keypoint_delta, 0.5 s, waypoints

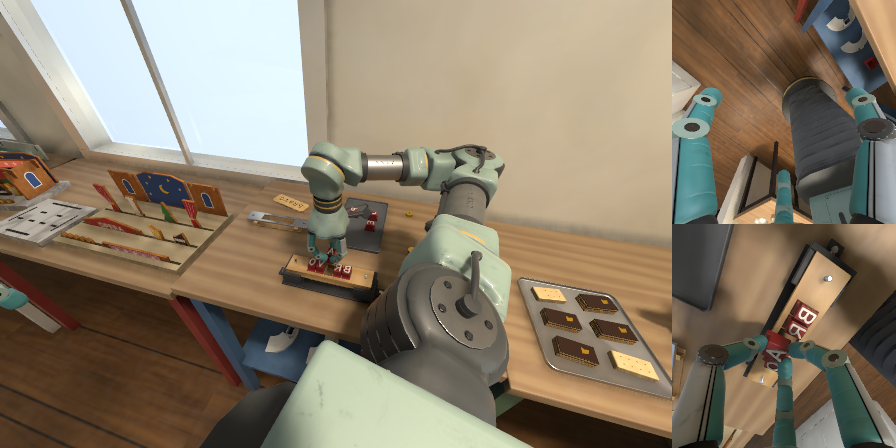R -15 451 428, 1 100 1, -28 1 -96, 21, tips 0 -30 147, 11 7 146, -10 7 146. L -393 236 85, 0 100 0, 46 0 89, 142, tips 0 82 147, 71 -41 147, -71 -41 147. Base. Head -62 39. Camera 554, 0 64 77, 100 0 0

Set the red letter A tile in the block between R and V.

R496504484496500485504500513t500506498i498497499m503496498 L500500500 B500500500
